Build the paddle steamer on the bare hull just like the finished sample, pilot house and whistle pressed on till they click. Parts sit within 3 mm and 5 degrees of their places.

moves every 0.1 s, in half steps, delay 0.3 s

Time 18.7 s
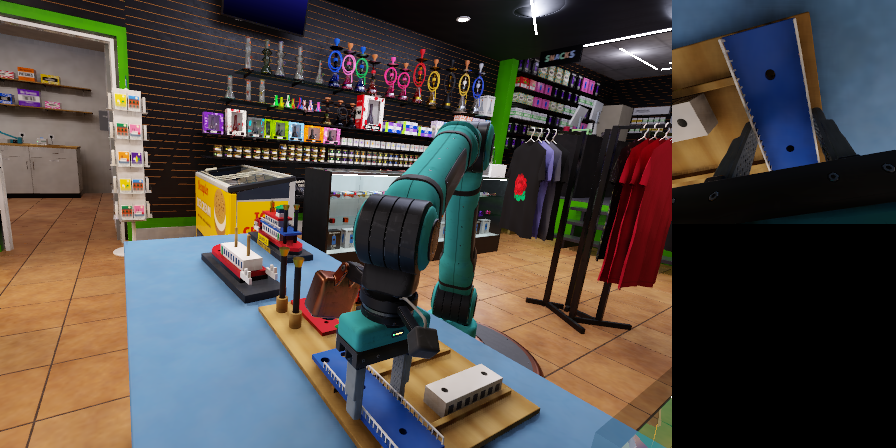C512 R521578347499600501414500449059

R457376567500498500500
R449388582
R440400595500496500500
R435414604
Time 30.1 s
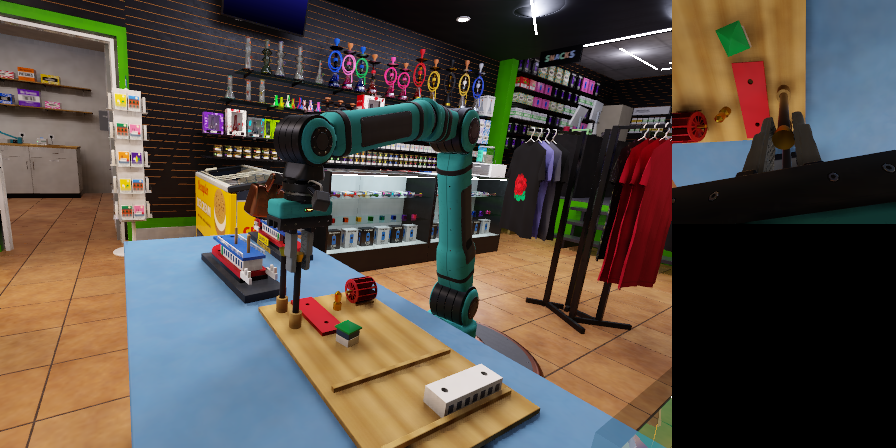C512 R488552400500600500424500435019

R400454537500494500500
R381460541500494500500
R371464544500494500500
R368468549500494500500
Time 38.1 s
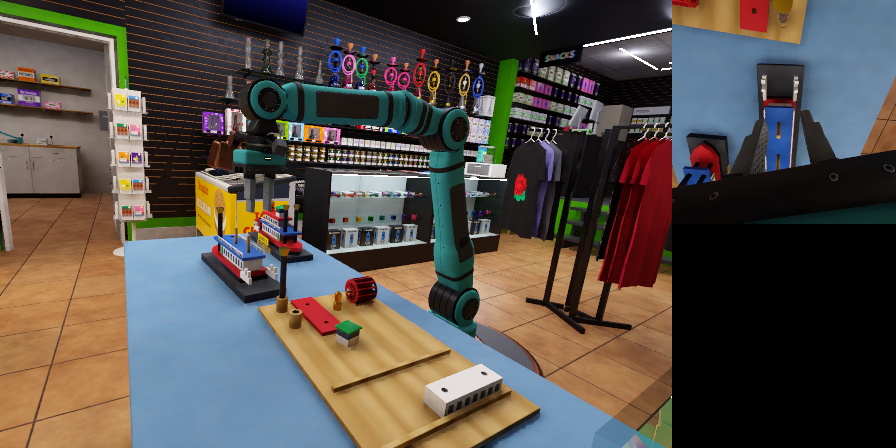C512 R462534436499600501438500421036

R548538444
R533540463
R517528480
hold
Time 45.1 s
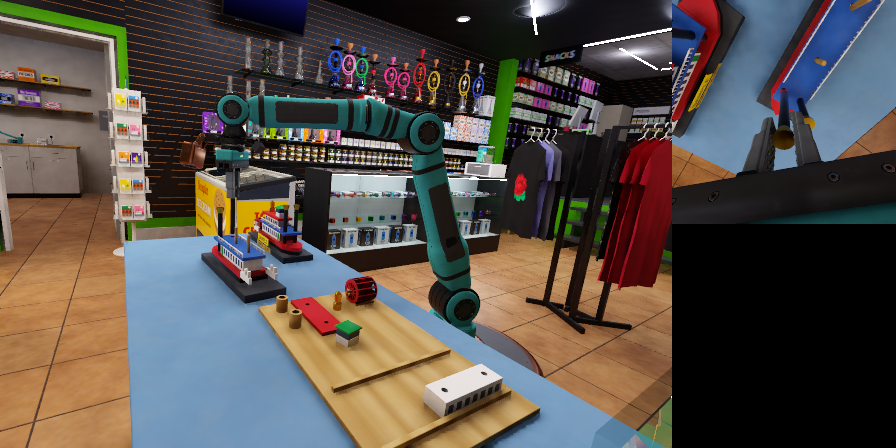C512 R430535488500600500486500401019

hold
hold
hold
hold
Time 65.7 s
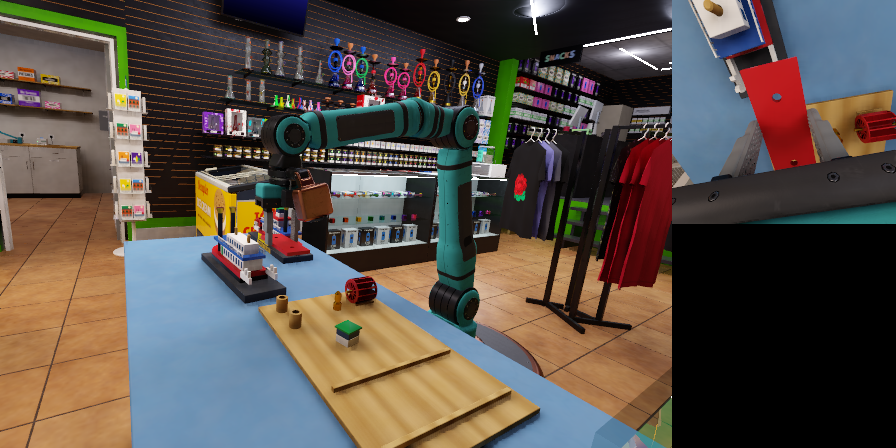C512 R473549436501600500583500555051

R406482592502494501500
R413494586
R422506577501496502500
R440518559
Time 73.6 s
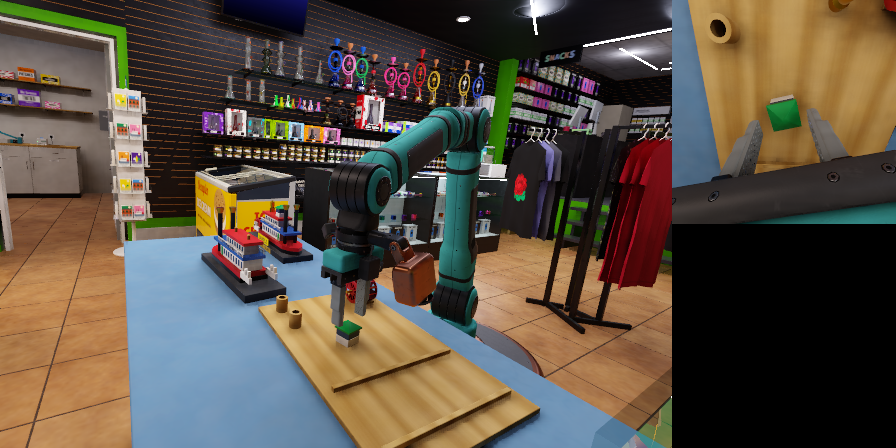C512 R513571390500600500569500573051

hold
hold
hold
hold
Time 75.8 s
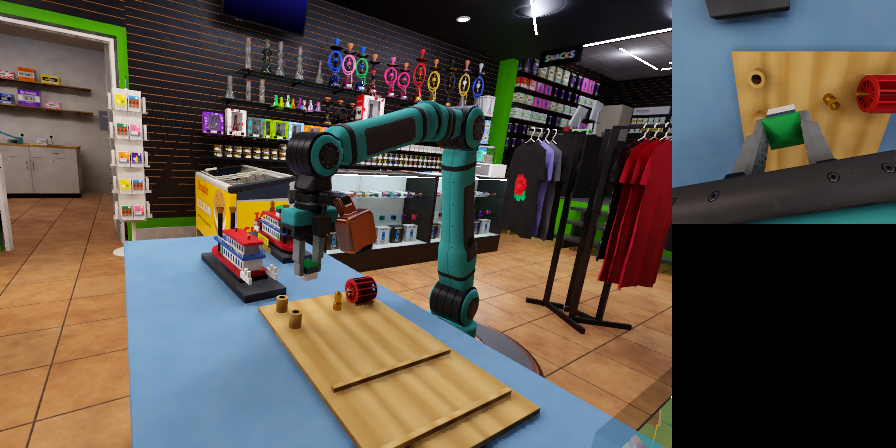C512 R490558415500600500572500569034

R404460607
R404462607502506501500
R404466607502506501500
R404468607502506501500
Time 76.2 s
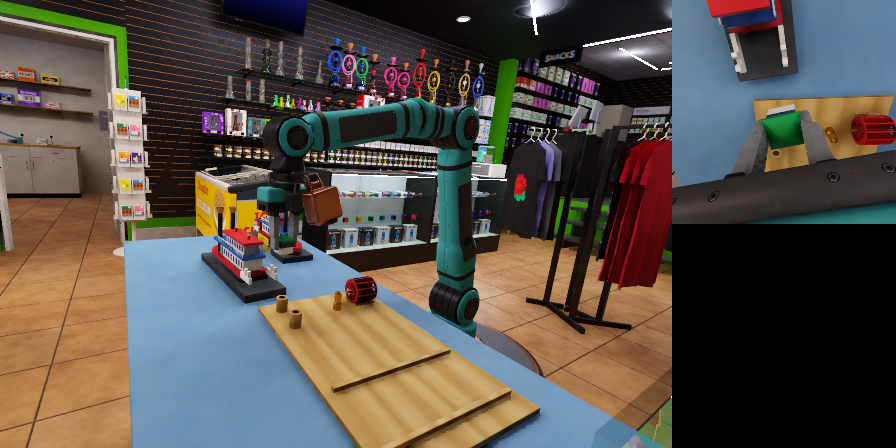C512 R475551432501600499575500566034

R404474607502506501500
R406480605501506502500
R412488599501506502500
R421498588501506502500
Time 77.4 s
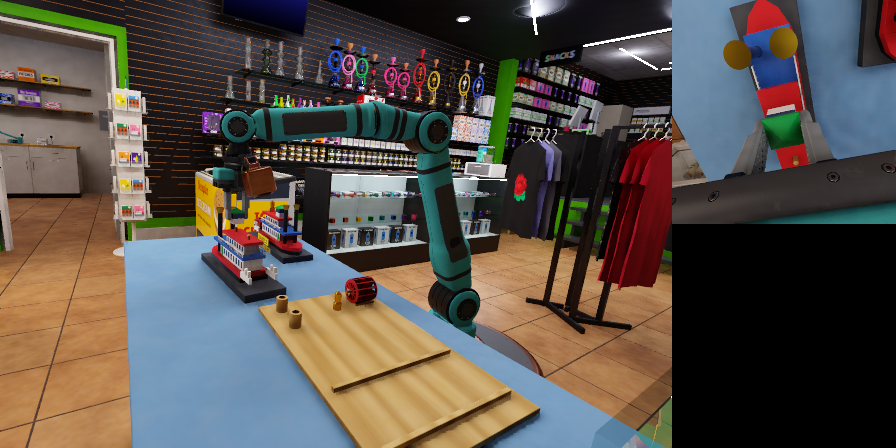C512 R438547471501600500580499560034

hold
R502504499
R501512498
R501520498
R501520498
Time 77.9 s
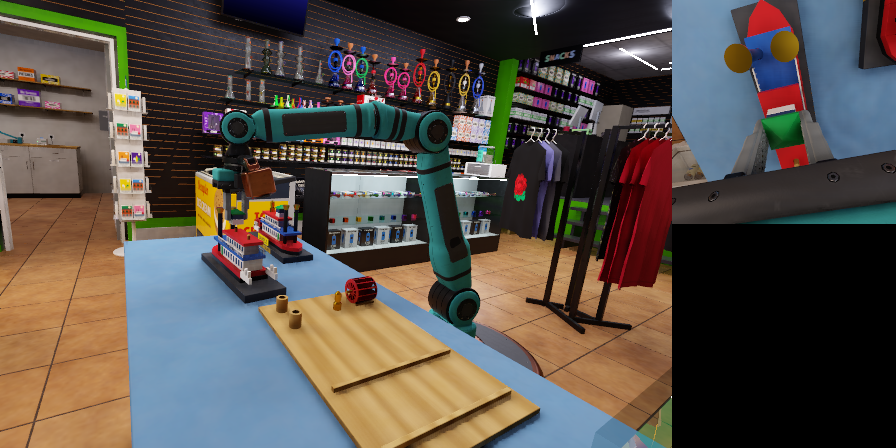C512 R438547471500600500580500560034

R502514499
hold
hold
R502494501500500500500
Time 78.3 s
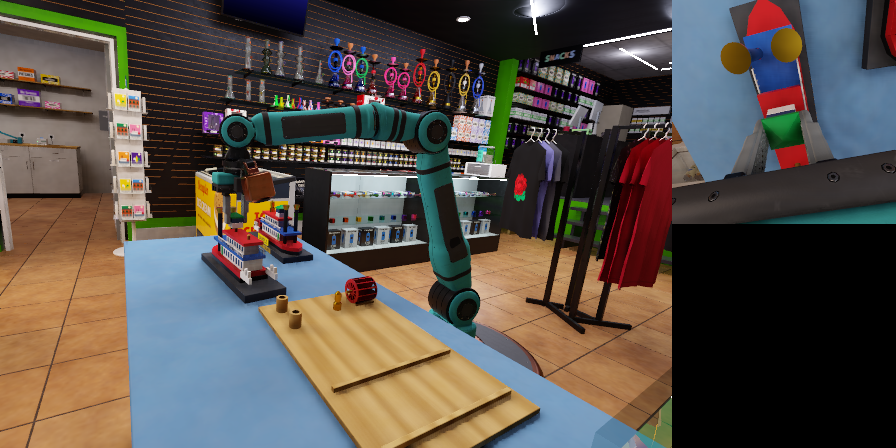C512 R438549471500600500580500560034

R502482501
R502480501
hold
R502488499
R502494499
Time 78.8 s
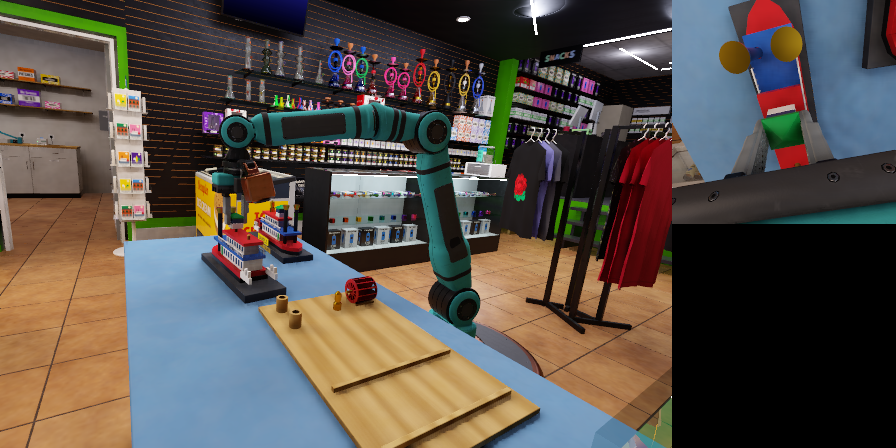C512 R438549471500600500580500560034

hold
hold
hold
R504496499
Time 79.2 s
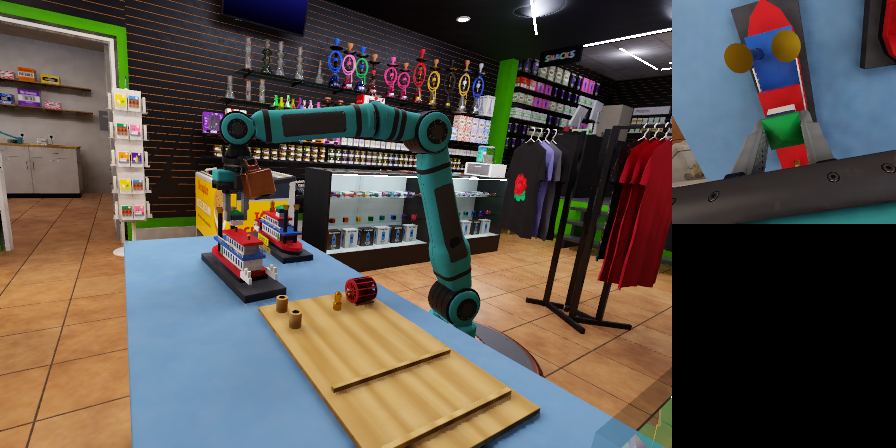C512 R438547471500600500580500560034

R505496496
hold
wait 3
R504502499
R504508499
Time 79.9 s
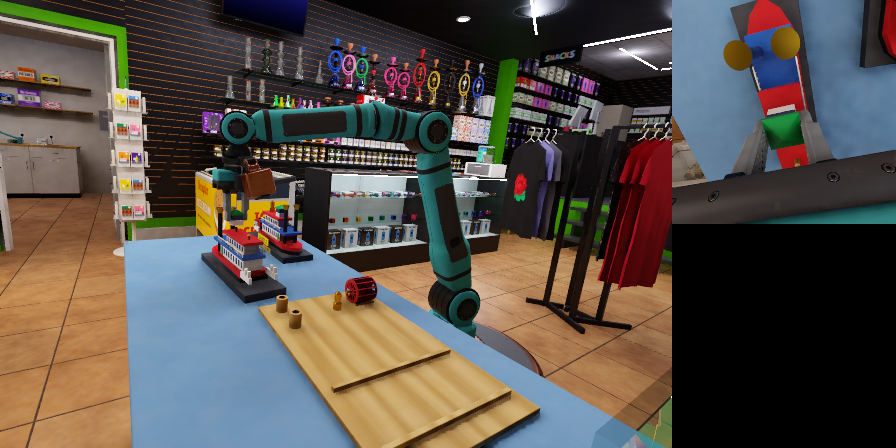C512 R438547471500600500580500560034

R504516499
R502518499
R502514499
hold
hold
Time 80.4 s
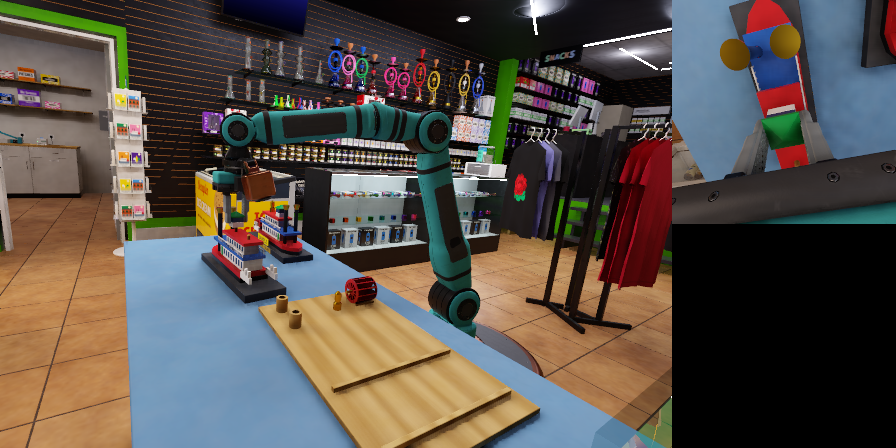C512 R438550471500600500580500560034

hold
hold
R504508499
R504518499
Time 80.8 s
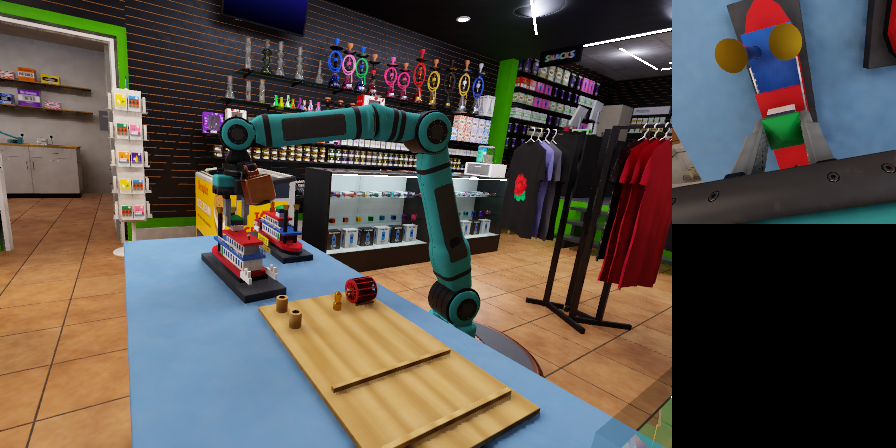C512 R438551471500600500580500560034

R502524499
R502520499
R502522499
hold
hold
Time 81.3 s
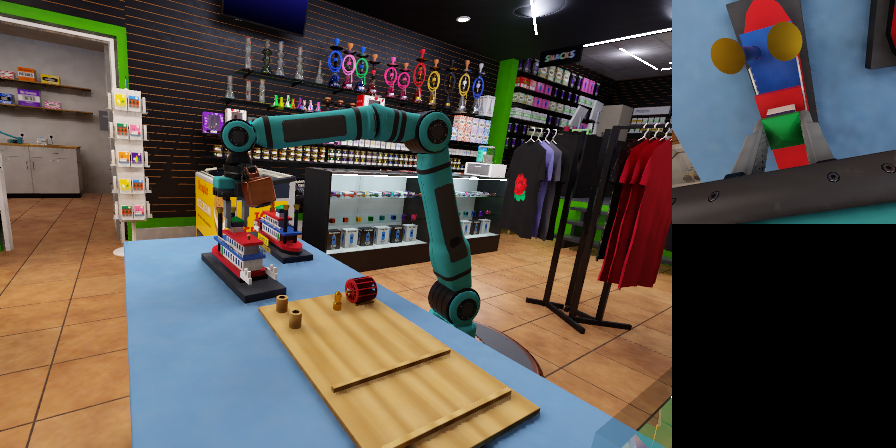C512 R438552471499600500580500560034

R502508499
R504498499
R504494499
R504490499
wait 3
R504490499501502502512
hold
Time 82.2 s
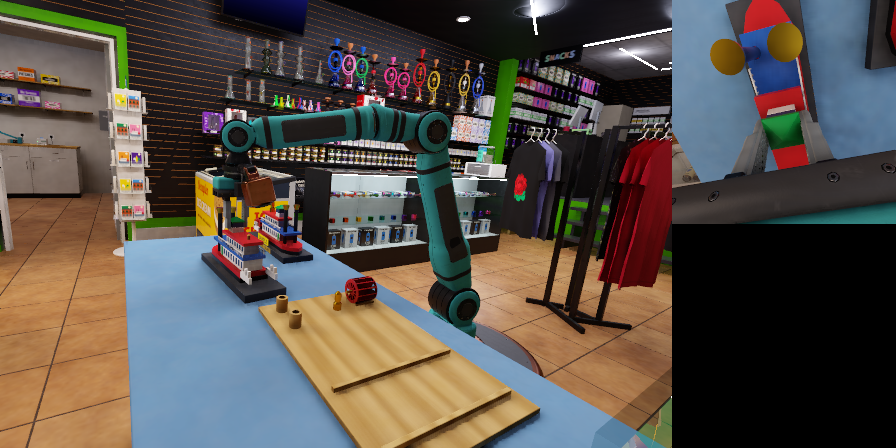C512 R438552471500600500580500560034

hold
R502496499500500500500
R502486499
R502466499
R506448498
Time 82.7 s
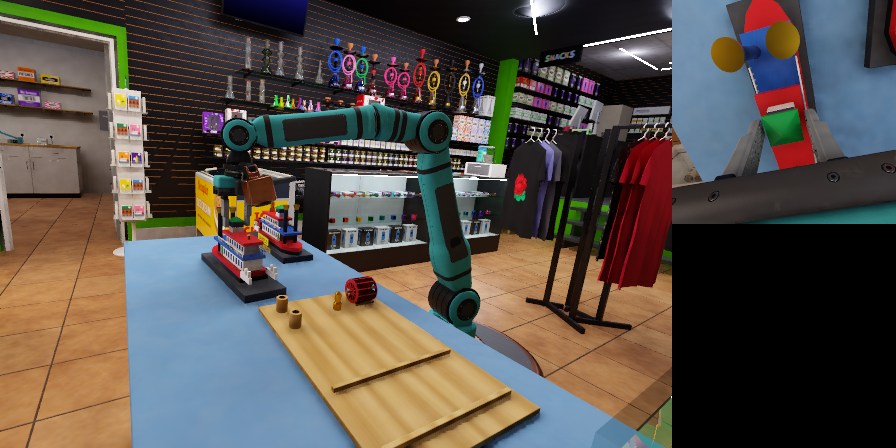C512 R438551471499600500580500560046

R509440495
R528446483
R556460463500502500500
R585480442
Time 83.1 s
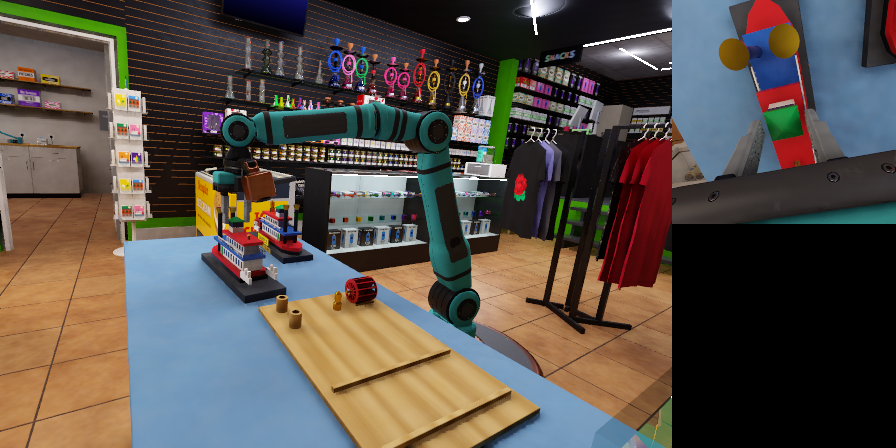C512 R438548471499600500580500560046

R604496428500504500500
R614508421500504500500
R620516417
R620522417500504500500
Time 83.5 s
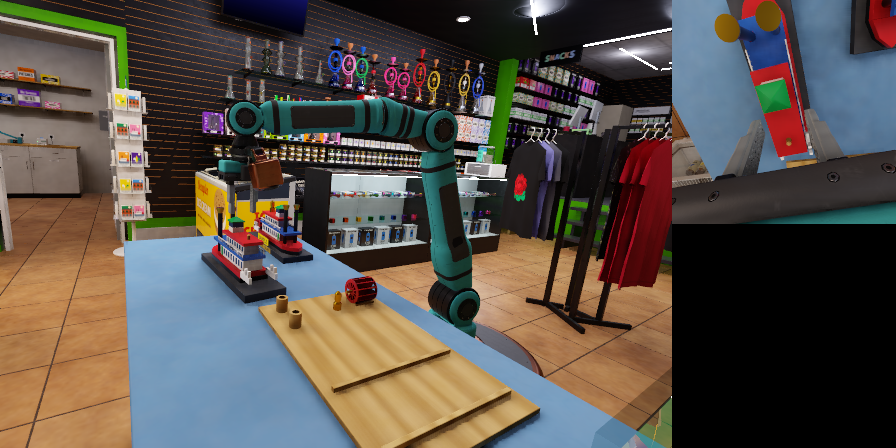C512 R445541466500600500581500559046

R620528417498504499500
R620532419498504499500
R618536420498504499500
R618540420499504498500
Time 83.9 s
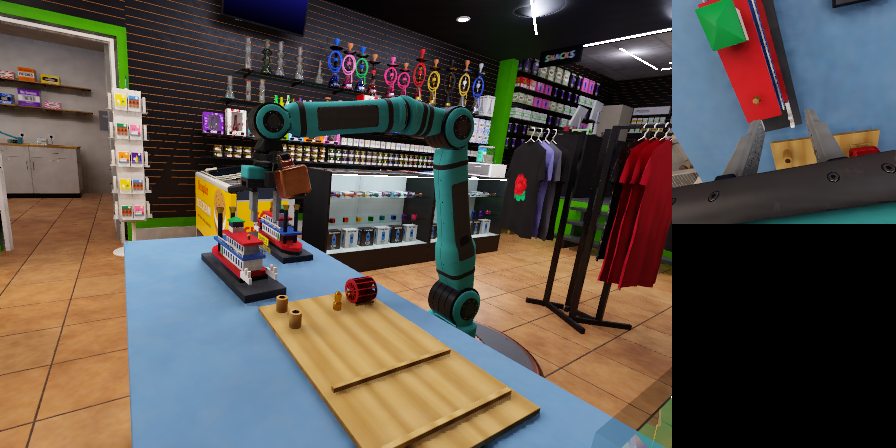C512 R463543453499600501582500558046

R616544420499504498500
R615548423
R611552424498504501500
R601556431498504501500
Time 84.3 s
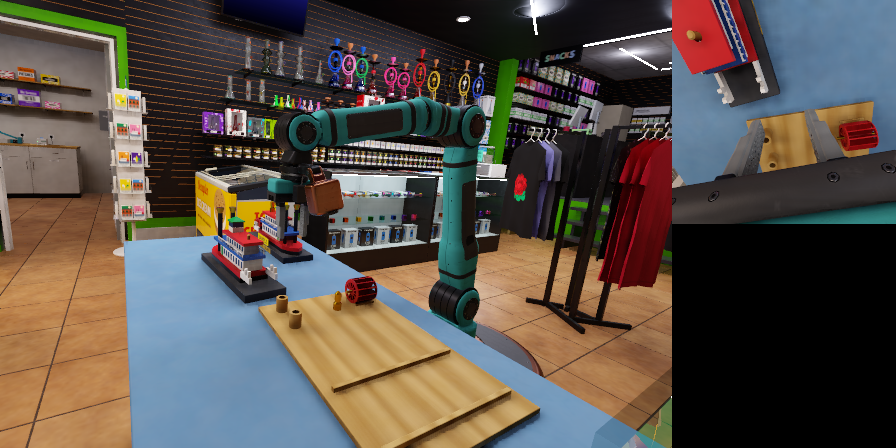C512 R481549440499600500583500556046

R587558441
R566556456
R545554470
R528542483499502498500
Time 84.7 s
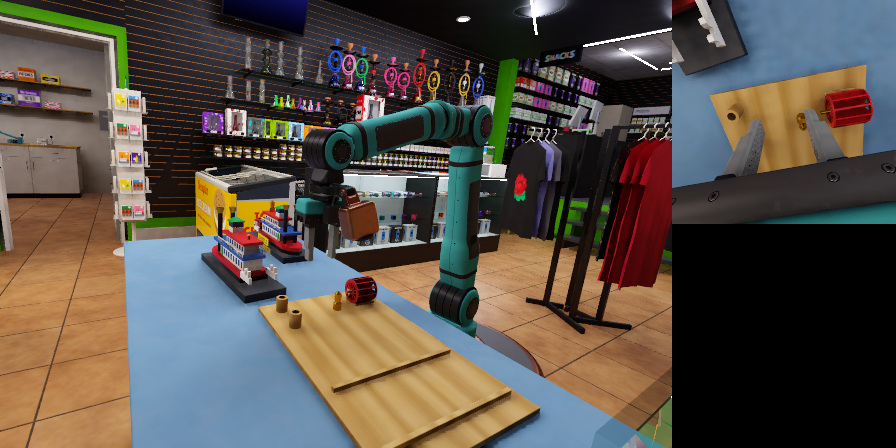C512 R501558427499600501584501554046

R514526492
hold
hold
hold
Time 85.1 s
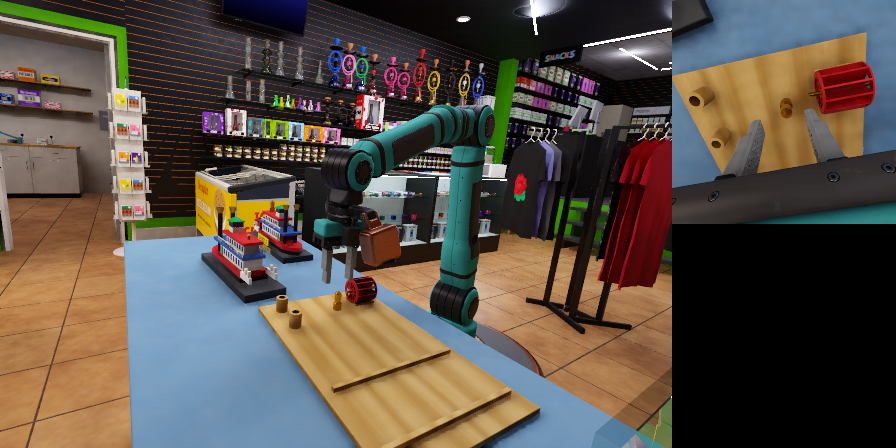C512 R508566422499600500585500553046

hold
hold
hold
R499498502
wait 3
R501518504500496500485
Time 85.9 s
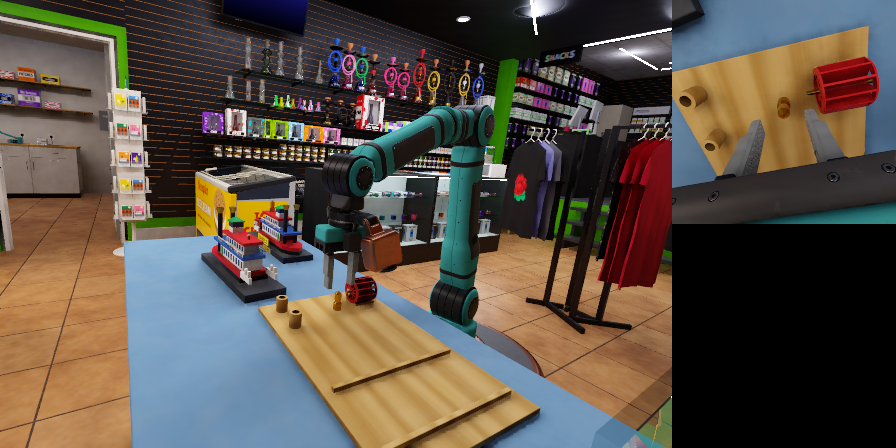C512 R508568421500600500585500553046

R501536504498494501500
R501550504500494500500
R501550502
R501536502500498500500
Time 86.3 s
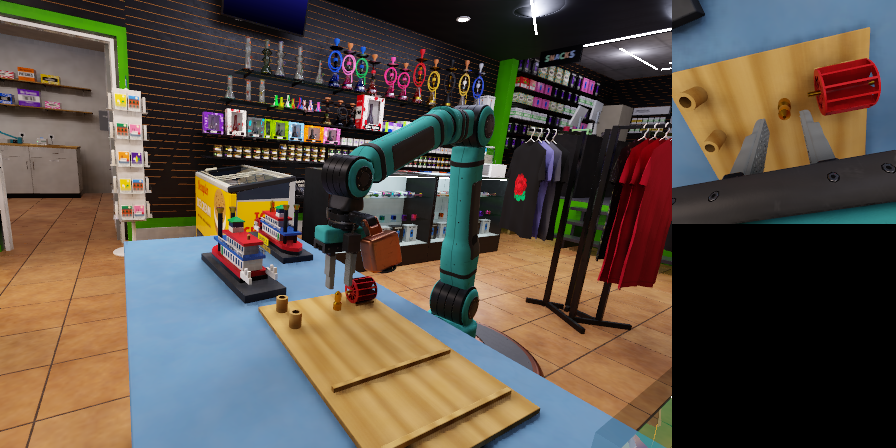C512 R508570422500600500584500554031

hold
hold
hold
hold
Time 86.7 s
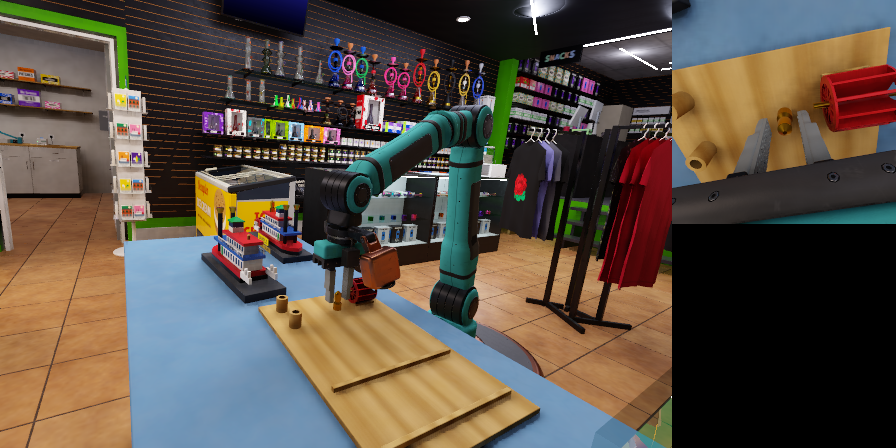C512 R508577422500600500583500555031

R501498502500500500475
hold
hold
hold
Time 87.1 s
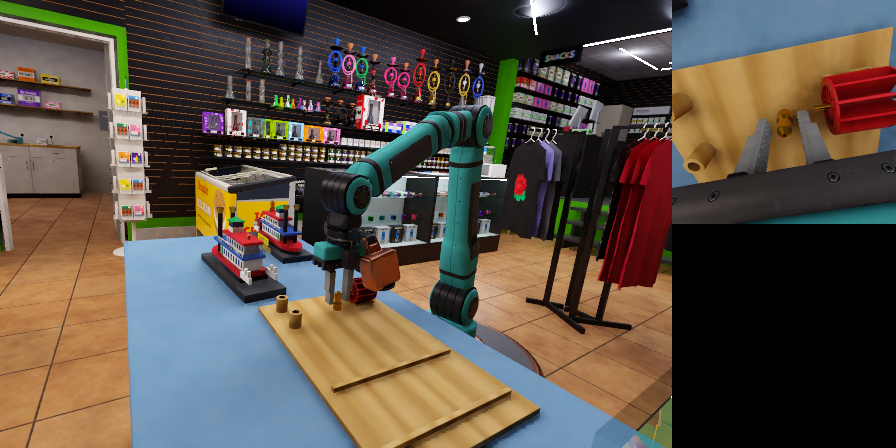C512 R508577422500600500583500555027

R501494502
R493478506
R482458511
R456434527500498500500
R429420542
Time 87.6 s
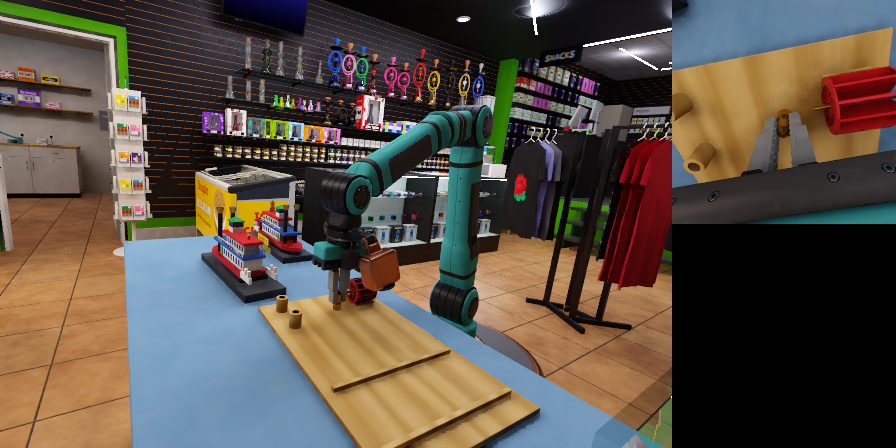C512 R508577422500600500583500555013

R406414557
R395416562500498500500
R388420566501496502500
R384426567
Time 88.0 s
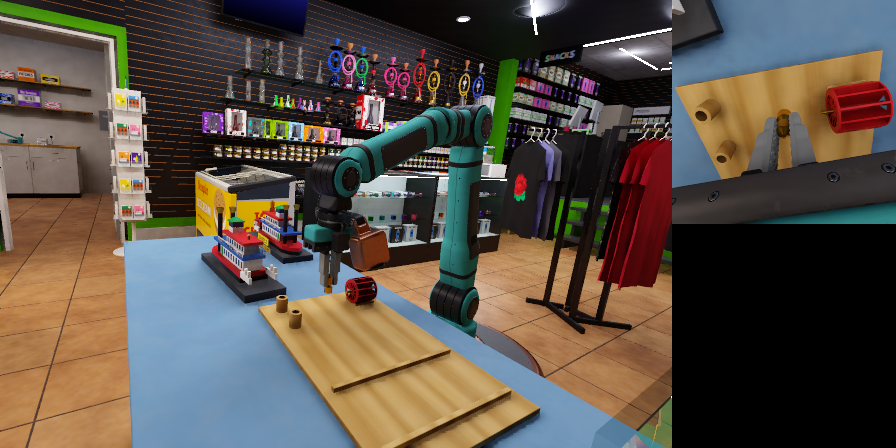C512 R498566427500600500583500556013

R383430570502496501500
R381434570502496501500
R383440570
R384446567501496502500
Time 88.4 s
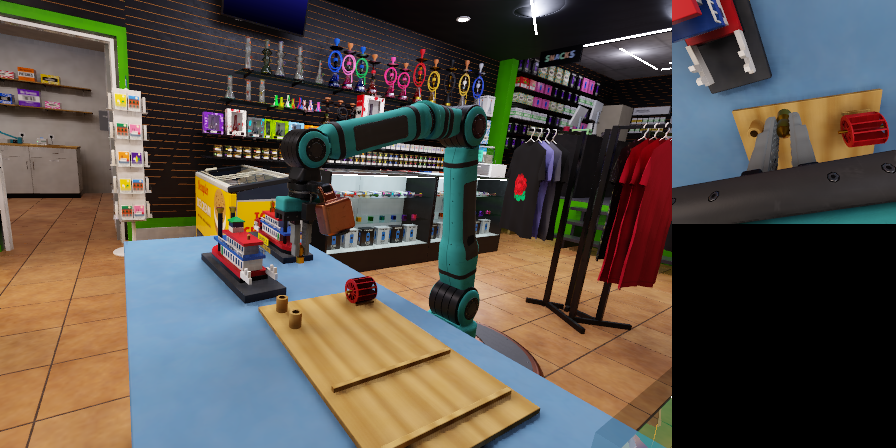C512 R483555436500600500582500557013

R393458562
R406470557
R427488544502498499500
R449504532
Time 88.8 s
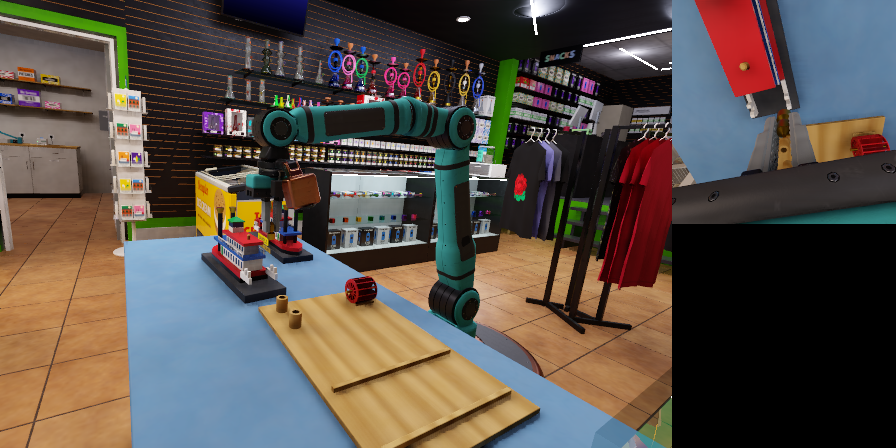C512 R462545448500600500580500559013

R470508519
hold
hold
hold
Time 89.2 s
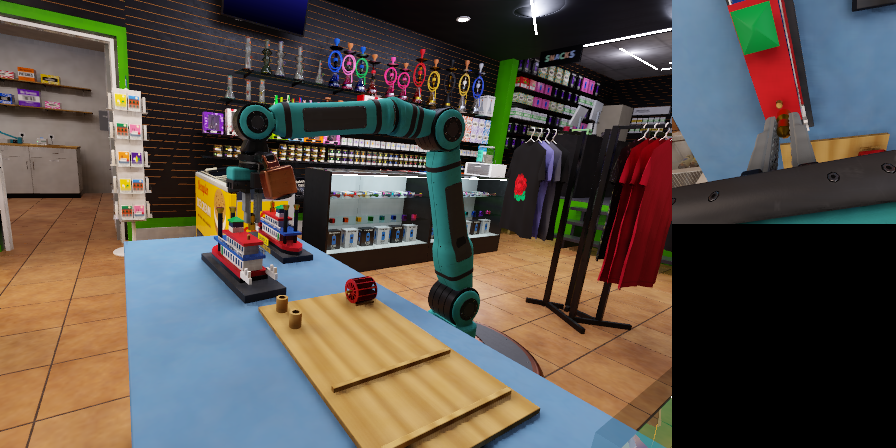C512 R452544453501600500580499560013

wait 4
R504498499
hold
hold
R502504499499500502500
R501512498497500503500
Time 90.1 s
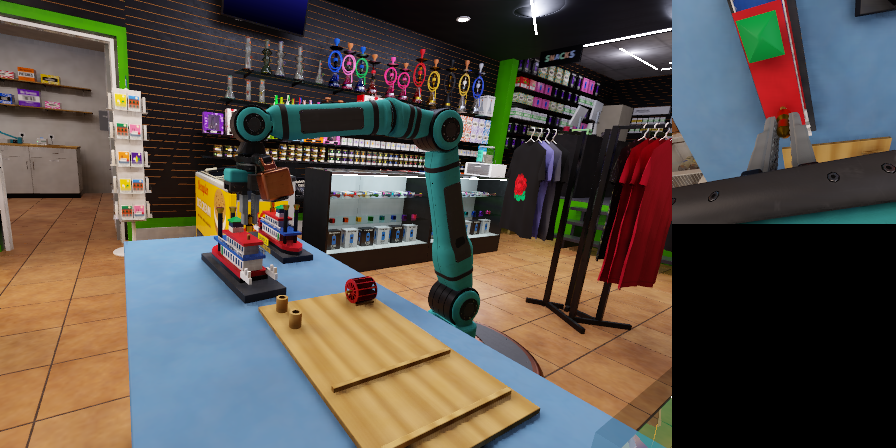C512 R451545454501600501580499560013

R501518498
R502520499
hold
hold
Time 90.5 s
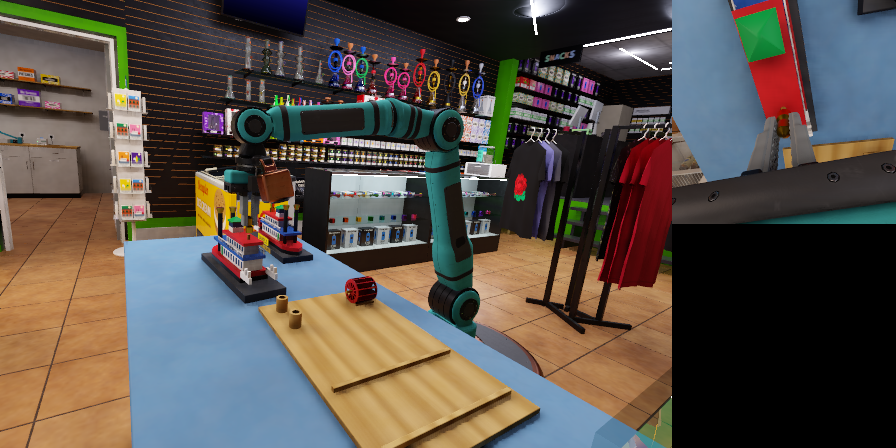C512 R451546454500600500580500560013

R502506499
hold
hold
hold
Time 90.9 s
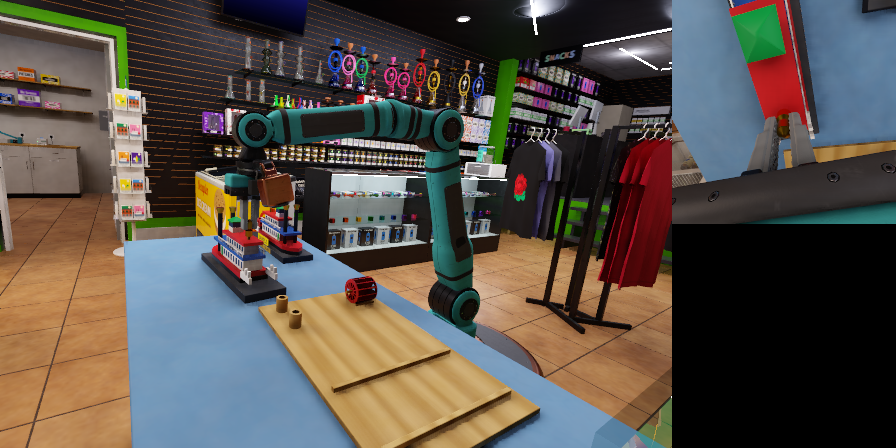C512 R451549454499600499580501560013

R502508501
R502518501
R502524499
R502520499
R502520499
hold
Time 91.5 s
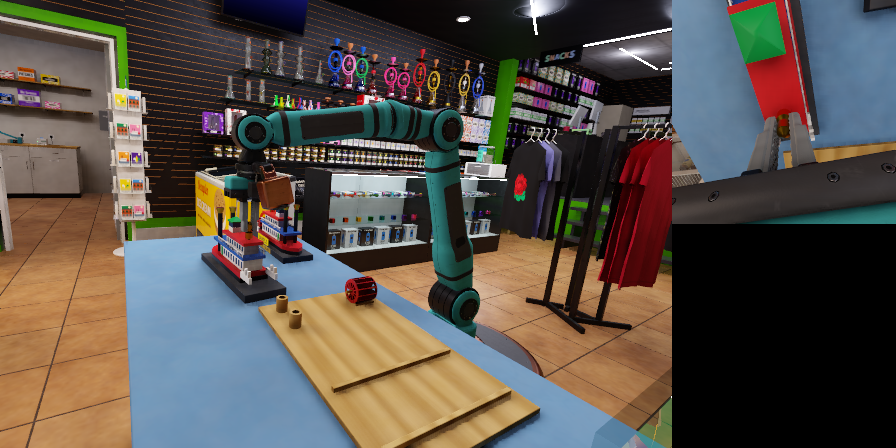C512 R451550454499600499580501560013

hold
R502510499
R502500499
R502494499
R504492499
R504490499
hold
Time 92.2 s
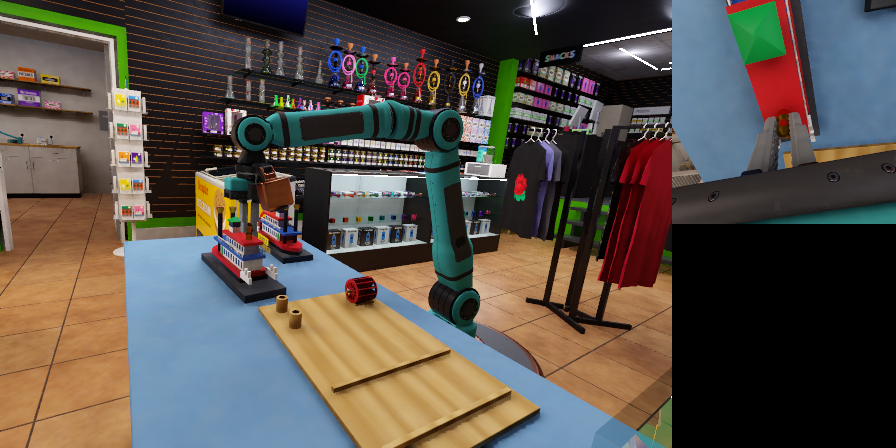C512 R451550454499600499580501560013

hold
R504490499498500501540
R504490499500500500540
R502494501500500500540
R501498502500500500523
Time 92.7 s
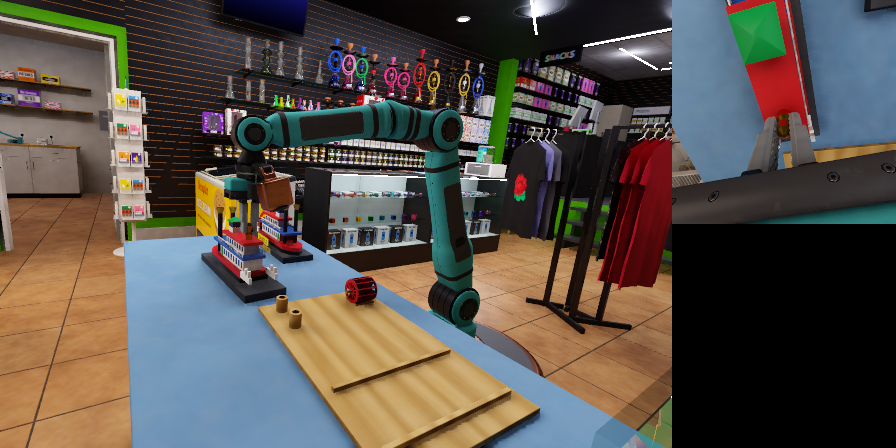C512 R451550454499600499580501560026

hold
hold
R502494499
R502478499
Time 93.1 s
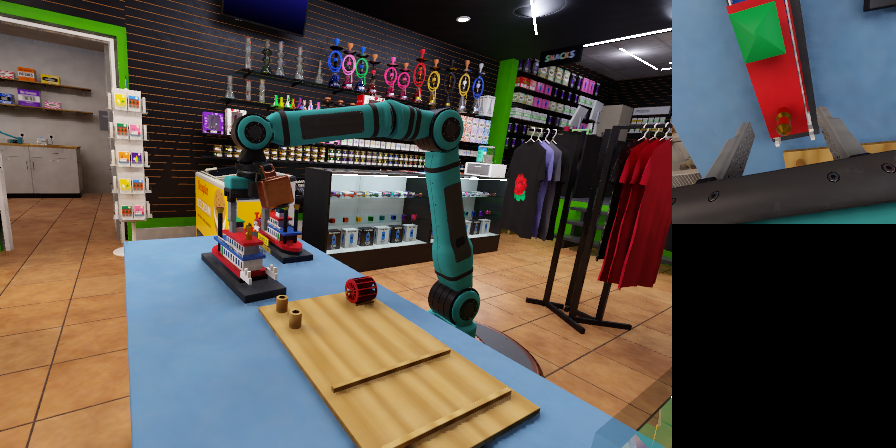C512 R451550454500600499580501560070

R504460499
R512446499
R524444495
R554458486
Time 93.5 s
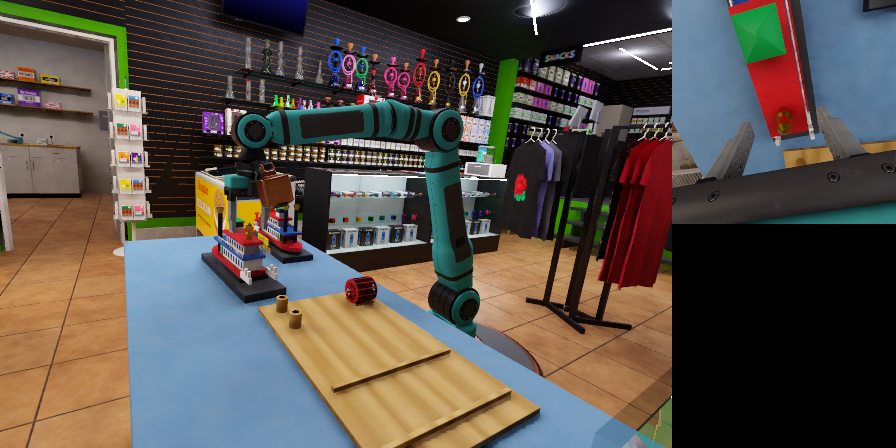C512 R451548454500600499580501560070

R585474477500504500500
R614492469
R631504464500506500500
R637516462502506499500
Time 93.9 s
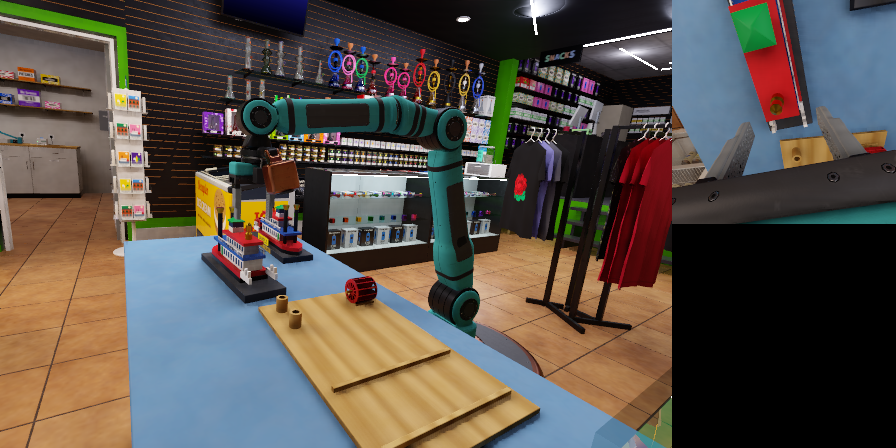C512 R455541453500600499580501560070

R637524462502506499500
R637530462500506500500
R635534463499506498500
R636538465499506498500
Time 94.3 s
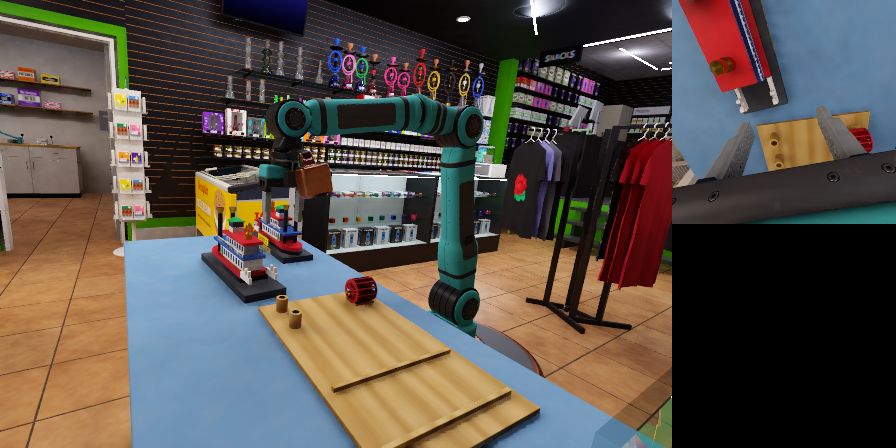C512 R475542447499600500582501557070

R632544466
R628550467499504498500
R620554469499504498500
R604558472499504498500
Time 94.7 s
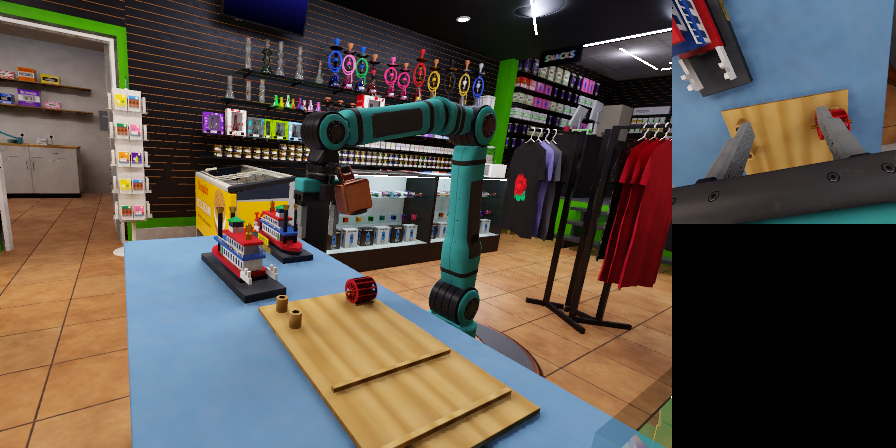C512 R496548441499600500584501554070

R587558477499504498500
R562556484
R541550492
R522534496498502501500
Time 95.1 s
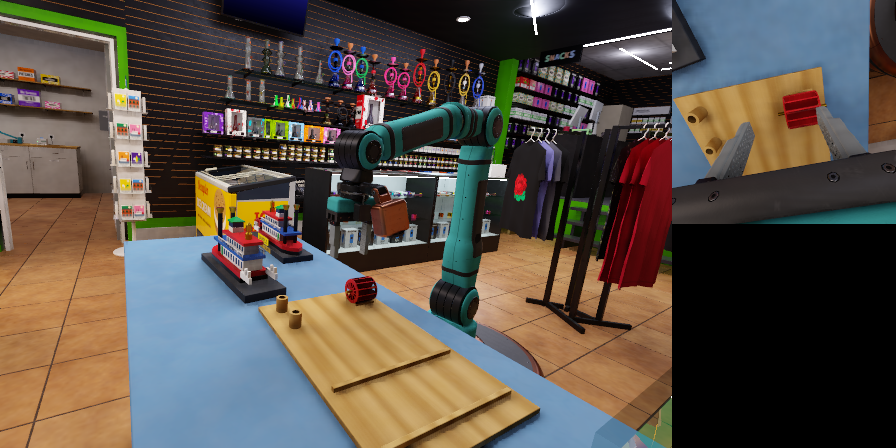C512 R515557436500600501585500553070

hold
hold
hold
hold
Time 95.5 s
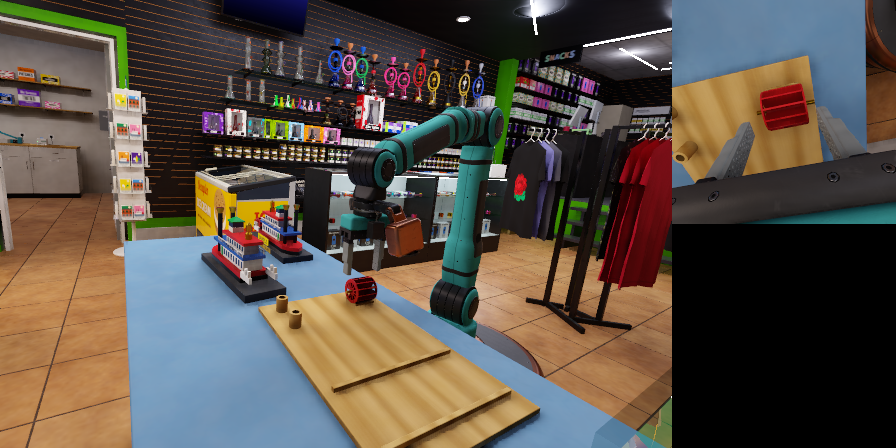C512 R521564434500600500586500552070

hold
hold
R501498502
R499498504
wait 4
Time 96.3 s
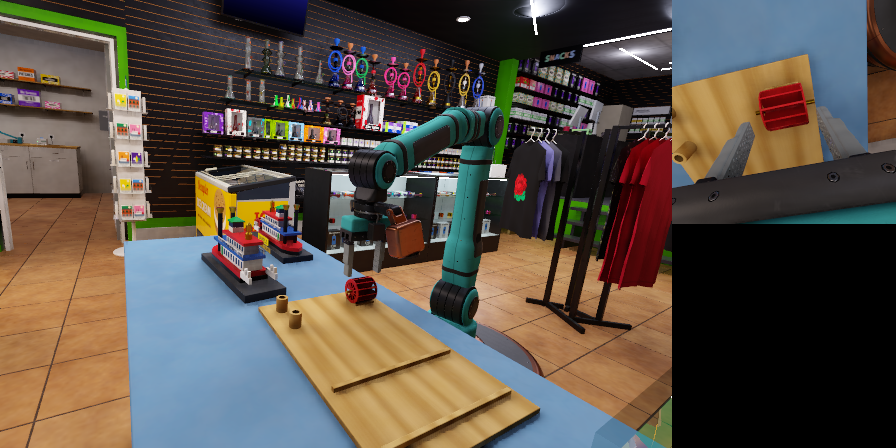C512 R521565434500600500586500551070

R502512501
R502526501
R502536501
R502534501
R502524501
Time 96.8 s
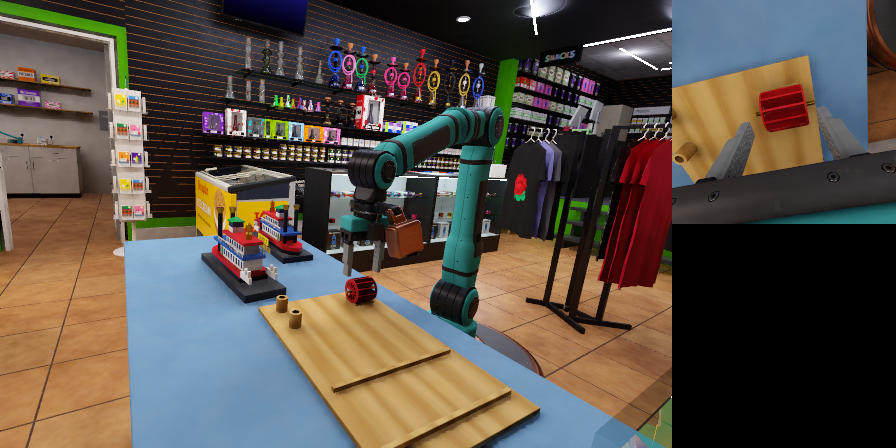C512 R521565434500600500586500551070

hold
hold
hold
hold
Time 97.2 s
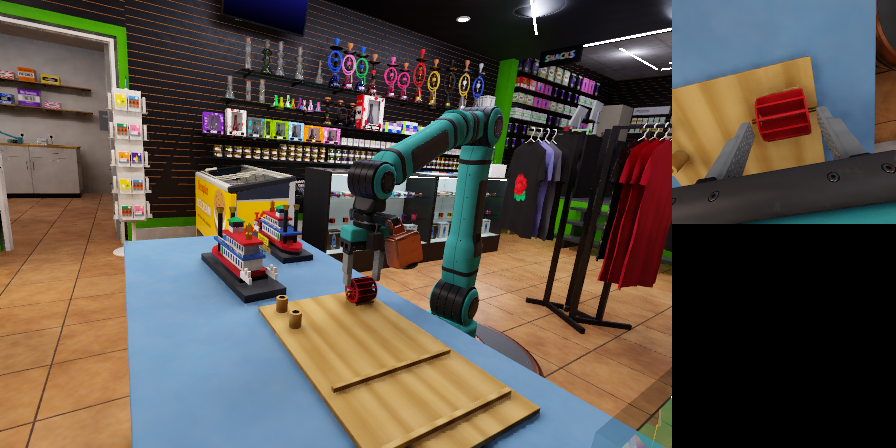C512 R521571434500600500586500551070

R501498502500500500472
hold
hold
hold
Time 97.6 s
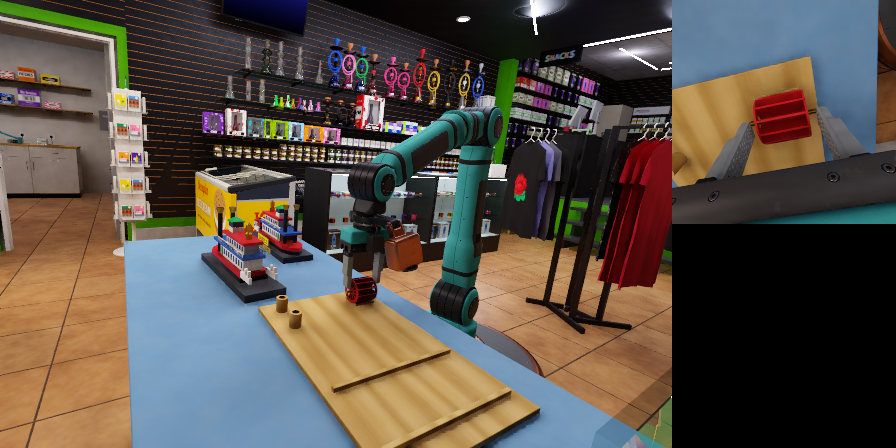C512 R522571434500600500586500551069

R501488502
R500474500
R484456503
R459442504500498500500
R428436509
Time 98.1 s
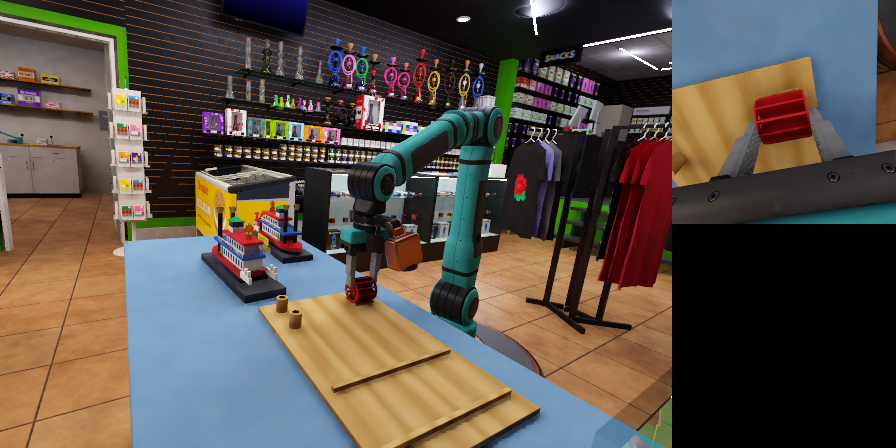C512 R521571434500600500586500551053

R400438508500496500500
R381446512500494500500
R372454512500492500500
R366460512500492500500
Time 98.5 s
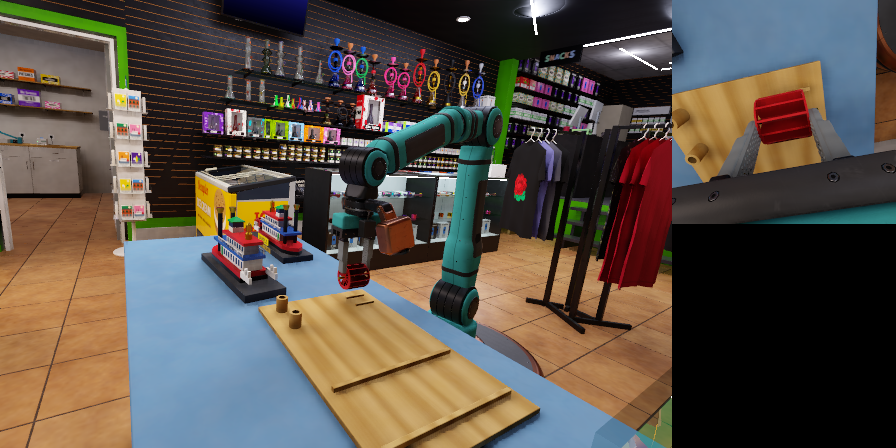C512 R514562435500600500585500552053

R366466512502492501500
R364474513502494501500
R368480513501494502500
R376488511501494502500
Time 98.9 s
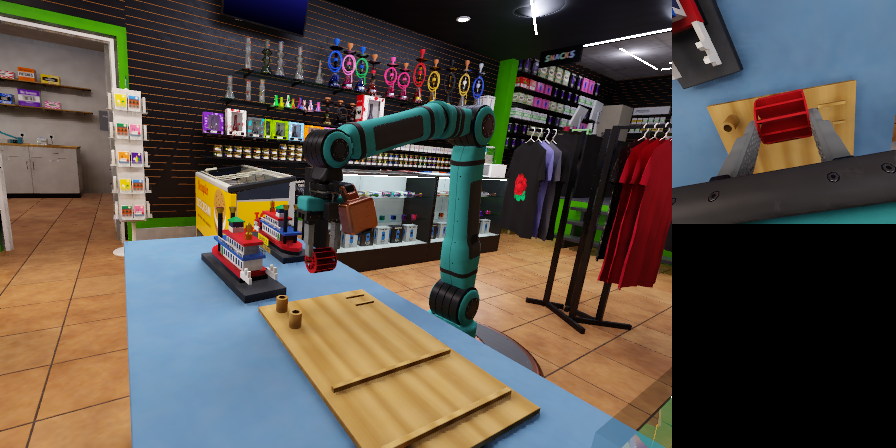C512 R494555436501600499583500555053

R391496511501494502500
R413506509
R435518506500496500500
R459520504
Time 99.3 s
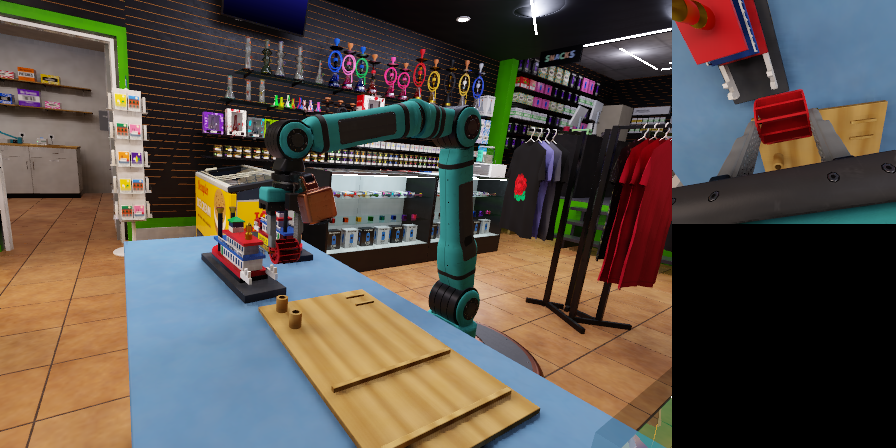C512 R473552438501600500581500558053

hold
hold
hold
R501498502
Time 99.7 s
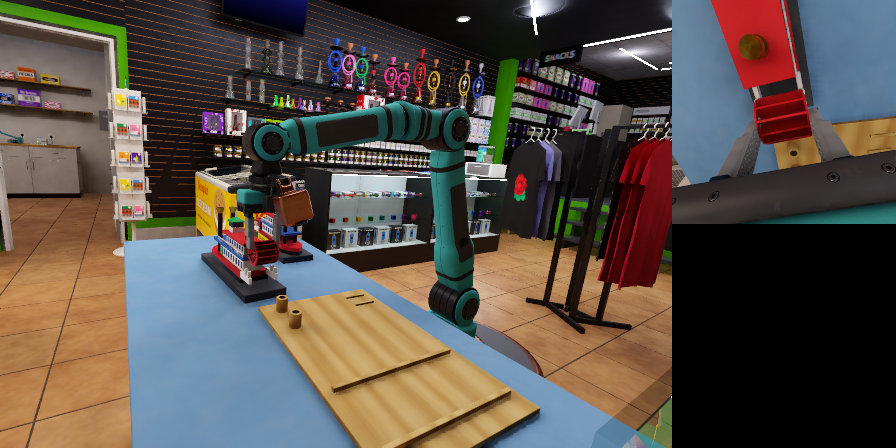C512 R463555439501600500580499560053

hold
R501500502
R500506500
R502514499
R502522499
